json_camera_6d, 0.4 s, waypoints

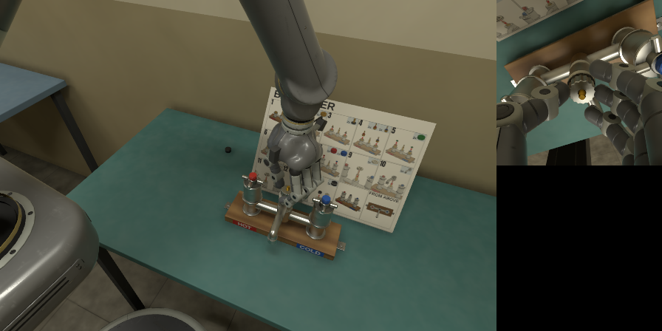R 91 50 668, -1 71 70, 66 53 -53, 26, tips 0 -23 176, 30 19 177, 0 27 179, -30 18 177. Camera 661, 1 -71 -70
{"arm": {"position": [0.091, 0.050, 0.668], "rotation": [0.755, -0.451, 0.475, 0.655, 0.535, -0.534], "gripper": 0.026, "thumb": [0.000, -0.023, 0.176], "index": [0.030, 0.019, 0.177], "middle": [0.000, 0.027, 0.179], "ring": [-0.030, 0.018, 0.177]}}

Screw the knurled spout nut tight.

{"arm": {"position": [0.093, 0.050, 0.668], "rotation": [0.982, 0.137, -0.126, -0.186, 0.682, -0.707], "gripper": 0.011, "thumb": [0.000, -0.015, 0.173], "index": [0.030, 0.018, 0.177], "middle": [0.000, 0.019, 0.176], "ring": [-0.030, 0.017, 0.177]}}
